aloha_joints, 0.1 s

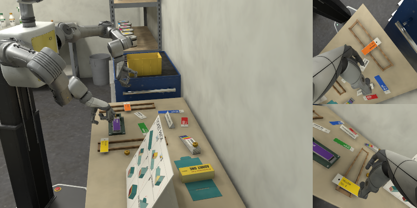R joints 86 57 -130 142 1 -65 118, 451 -130 139, 3 -1 -100, 93 36 2, 28, tips 15 20 122, 17 82 123, 7 47 80, -11 43 71. L joints 35 80 -42 129 -113 75 77, 471 328 190, 78 17 -61, 55 30 78, 28, tips 15 -20 122, 16 -81 124, 7 -47 80, -11 -43 71. Torso joints 843. Base. Camera 1030 -1451 856, -21 89 -40, 98 22 -2
[0.605, 1.398, -0.739, 2.258, -1.976, 1.302, 1.343, 0.27, 0.015, -0.020, 0.122, 0.016, -0.081, 0.124, 0.007, -0.047, 0.080, -0.011, -0.043, 0.071, 1.499, 0.988, -2.271, 2.479, 0.020, -1.128, 2.054, 0.27, 0.015, 0.020, 0.122, 0.017, 0.082, 0.123, 0.007, 0.047, 0.080, -0.011, 0.043, 0.071, 0.843, 0.000, 0.000, 0.000]

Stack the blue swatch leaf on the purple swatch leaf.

[0.604, 1.396, -0.741, 2.258, -1.980, 1.302, 1.345, 0.27, 0.014, -0.020, 0.122, 0.016, -0.081, 0.124, 0.007, -0.047, 0.080, -0.011, -0.044, 0.070, 1.482, 1.221, -2.274, 2.487, -0.017, -0.968, 1.917, 0.27, 0.014, 0.020, 0.122, 0.017, 0.082, 0.123, 0.007, 0.047, 0.080, -0.010, 0.043, 0.071, 0.845, 0.000, 0.000, 0.000]
